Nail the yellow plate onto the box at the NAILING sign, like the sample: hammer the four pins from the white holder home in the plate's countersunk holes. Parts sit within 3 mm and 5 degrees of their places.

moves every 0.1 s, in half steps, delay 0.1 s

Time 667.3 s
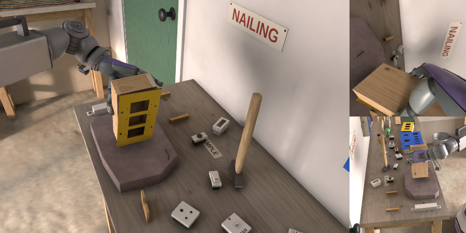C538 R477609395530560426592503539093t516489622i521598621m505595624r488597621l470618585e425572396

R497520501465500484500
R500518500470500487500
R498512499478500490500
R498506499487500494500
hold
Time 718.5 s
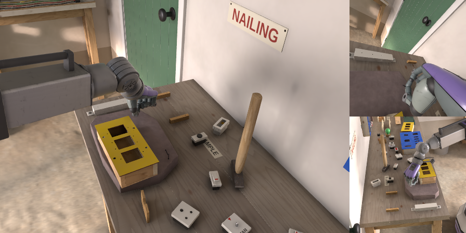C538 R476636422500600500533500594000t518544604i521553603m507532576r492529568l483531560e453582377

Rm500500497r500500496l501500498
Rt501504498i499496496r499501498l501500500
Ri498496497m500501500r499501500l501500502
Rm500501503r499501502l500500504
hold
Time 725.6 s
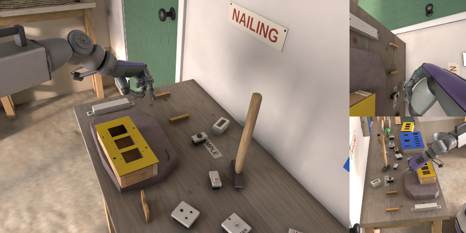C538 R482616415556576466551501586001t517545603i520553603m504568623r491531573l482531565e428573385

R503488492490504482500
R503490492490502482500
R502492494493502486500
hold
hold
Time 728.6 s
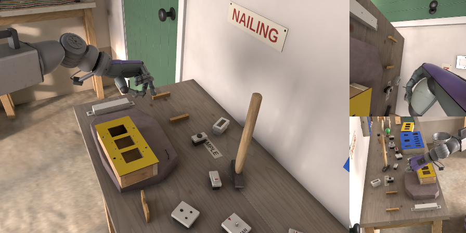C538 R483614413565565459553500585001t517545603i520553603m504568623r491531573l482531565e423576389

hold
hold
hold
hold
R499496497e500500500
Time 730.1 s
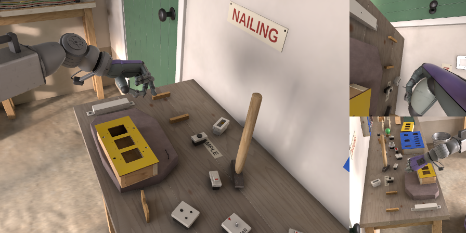C538 R483614413564565459553500585001t517545603i520553603m504568623r491531573l482531565e423578389

Re499506502
Re499506502
Re499506502
Re499506502
Re499506502
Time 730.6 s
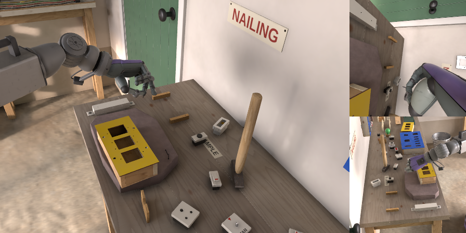C538 R483614413564565459553500585001t517545603i520553603m504568623r491531573l482531565e423579388

Re501506503
Re501508503
Re499506502
Re501508503
Re500506500
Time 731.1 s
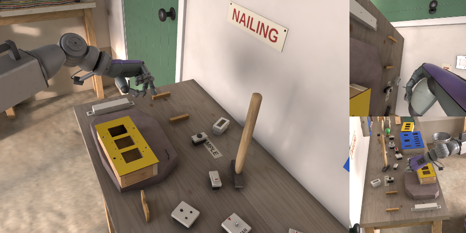C538 R483614413564565459553500585001t517545603i520553603m504568623r491531573l482531565e423580389

Re501508503
Re501508503
Re501508503
Re501508503
Re502506501
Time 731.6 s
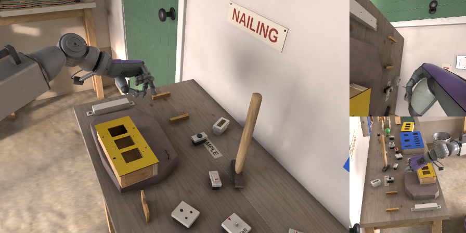C538 R483614413564565459553500585001t517545603i520553603m504568623r491531573l482531565e423582389

Re502506501
Re501506503
R499500497e499506502
Re499506502
hold
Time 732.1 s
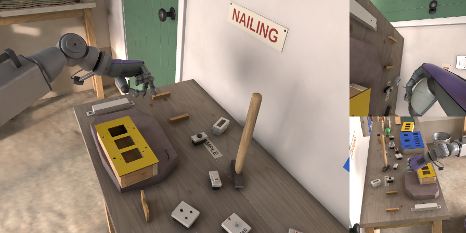C538 R483614413564565459553500585001t517545603i520553603m504568623r491531573l482531565e423583389

Re502504501
hold
R499498497e500500500
hold
hold
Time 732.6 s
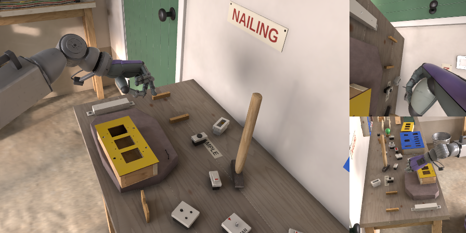C538 R483614413564565459553500585001t517545603i520553603m504568623r491531573l482531565e423584389

hold
hold
hold
hold
hold
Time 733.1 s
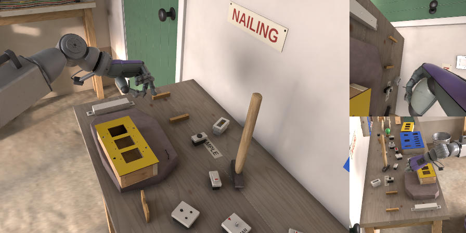C538 R483614413564565459553500585001t517545603i520553603m504568623r491531573l482531565e423583389

hold
hold
hold
hold
hold
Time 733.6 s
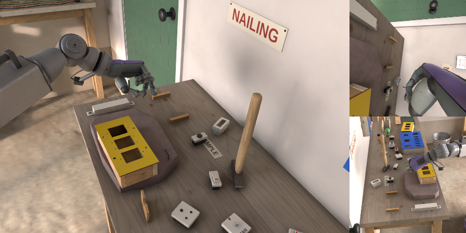C538 R483614413564565459553500585001t517545603i520553603m504568623r491531573l482531565e423583389

hold
hold
hold
hold
hold
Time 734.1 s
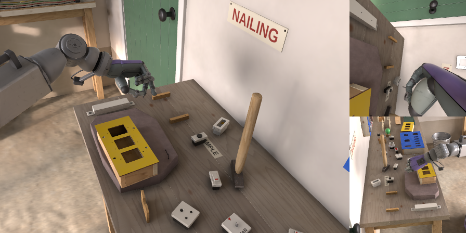C538 R483614413564565459553500585001t517545603i520553603m504568623r491531573l482531565e423584389

hold
hold
hold
hold
hold
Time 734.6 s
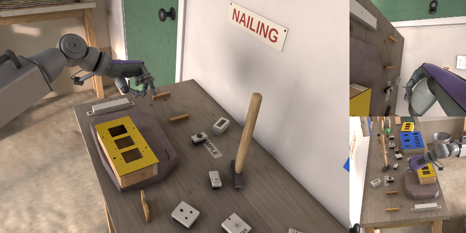C538 R483614413564565459553500585001t517545603i520553603m504568623r491531573l482531565e423584389

hold
hold
hold
hold
hold
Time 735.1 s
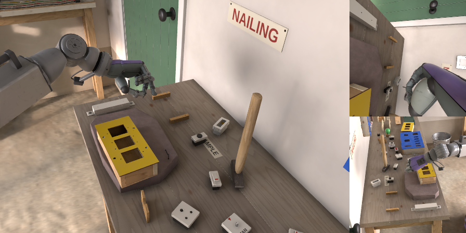C538 R483614413564565459553500585001t517545603i520553603m504568623r491531573l482531565e423584389

hold
hold
hold
hold
R497500501506504506500
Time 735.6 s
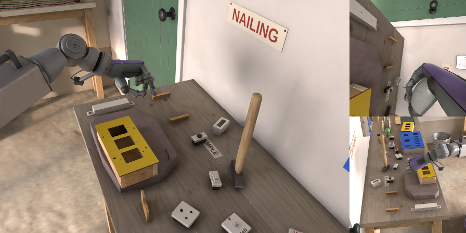C538 R483614413564565459553500585001t517545603i520553603m504568623r491531573l482531565e423584389

R497504505511506512500
R496508509517510521500
R496512509521512526500
R495512511523514530500
R493514510523516530500
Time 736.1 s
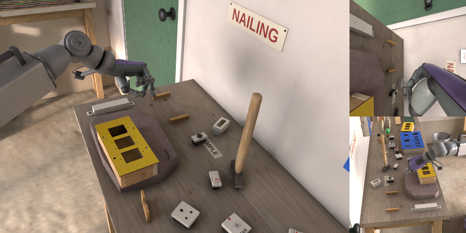C538 R482616415553576463559498581001t517545603i520553603m504568623r491531573l482531565e427581390

R493512510523514527500
R496508507517510518500
hold
hold
hold
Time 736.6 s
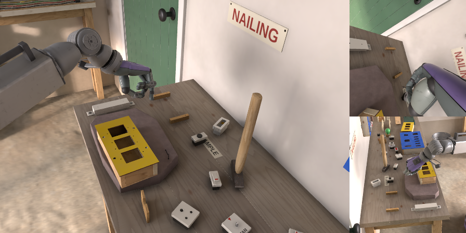C538 R480620418535589471567498575001t517545603i520553603m504568623r491531573l482531565e432579390

hold
R498506499505502503500
R499516502511506509500
R498530503516510515500
R497538505520514520500
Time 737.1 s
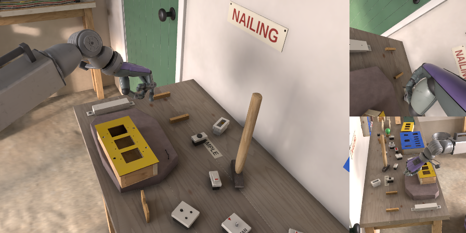C538 R480621419532591473568497573001t517545603i520553603m504568623r491531573l482531565e432580390

R496544507523514523500
R496544507523514523500
R496546507523514523500
R496544507523514523500
R497542505522514521500
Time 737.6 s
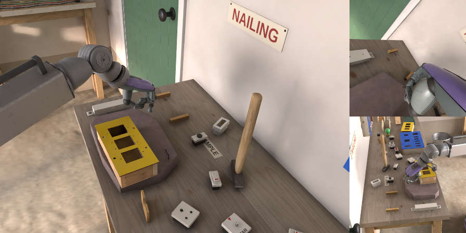C538 R479633421513599488577498564001t517545603i520553603m504568623r491531573l482531565e437587387

R496536502518512517500
R497524501511506509500
R497522498
R498524499
R496528499m501500502
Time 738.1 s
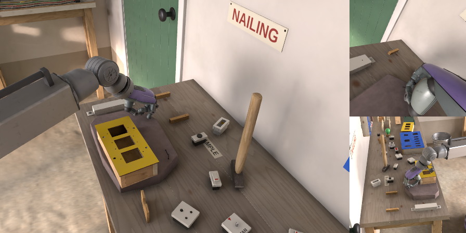C538 R478639423502600501581498558000t517545603i520553603m504567621r491531573l482531565e440593385

Rm501497501
Rm501495501
R496526499m501494501
hold
Rm501494501
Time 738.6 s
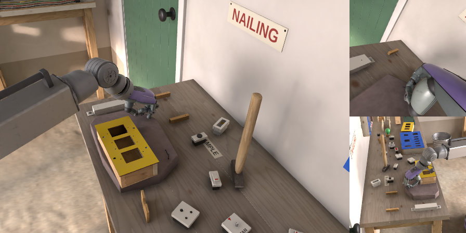C538 R478639423503600501581497558000t517545603i520553603m504566620r491531573l482531565e440593385

hold
Rm501494501
hold
Rt500503499i501496496m501496501
Rt500501500i501499499m500498500
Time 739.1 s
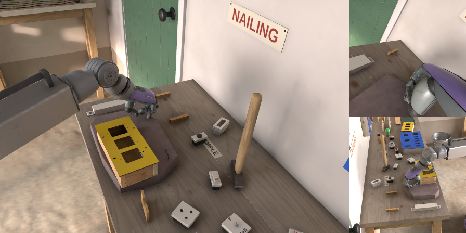C538 R479639423503600501581497558000t517545603i520553603m504565621r491531573l482531565e440593385

Rt500498500i501502500m500500499r500499500l501500500
Rt500496500i500503500m500499500r500499500l501500500
Rt500495500i500504501m500498500r500500499l500500501
Rt499495500i499503501m500499501r500501500l500500501
Rt500494499i500503500m500498501
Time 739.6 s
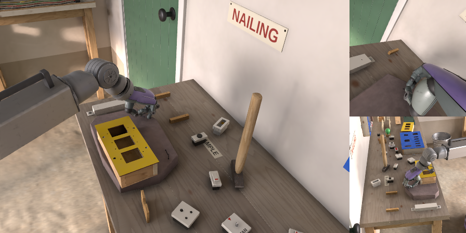C538 R478640423503600501581497558002t518544604i520556604m504566618r491530574l483531565e440594385

Rt498492499i499505500m501478486r500501502l500501502
Rt499490499i499506500m502474479r500500502l500501502
Rt498492498i499504501m501474474r500500502l500501504
Rt498492497m501488480r500500502l500501504
R498504496499500502500t497491495m501496493r500500502
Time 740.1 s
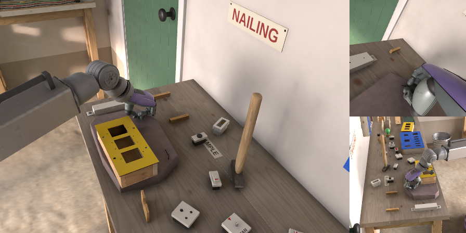C538 R478642423501600500581499558000t520541607i519563604m505541598r491531576l482532567e440595385

Rt497490499m501499497
Rt498496500i499500500m500499498
Rt500501501i499499500
hold
Ri500499501m500500499
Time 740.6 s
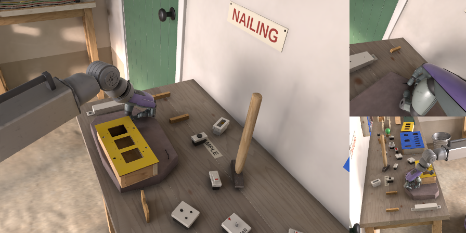C538 R478643423500600500581500558001t517533604i518562604m506536588r491531578l482533570e440595385

Ri500499501
hold
hold
hold
hold
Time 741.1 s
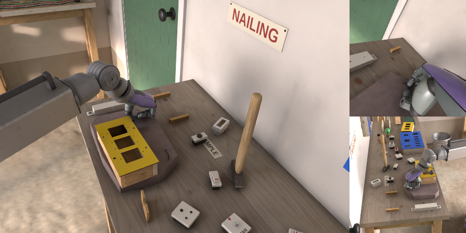C538 R478643423500600500581500558000t517535604i519560604m506536587r491531578l482533570e440595385

hold
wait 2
R501496498
R501494498
R499494497
R498494499i500501500
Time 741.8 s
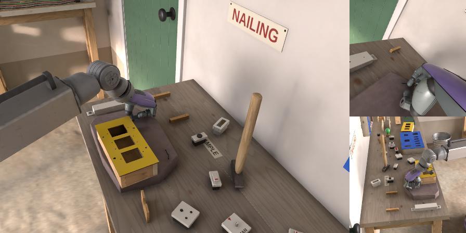C538 R478642423500600500581500558000t517535604i519560605m506536587r491531578l482533570e440595385

R498494499i500502500
R499494497
hold
hold
hold
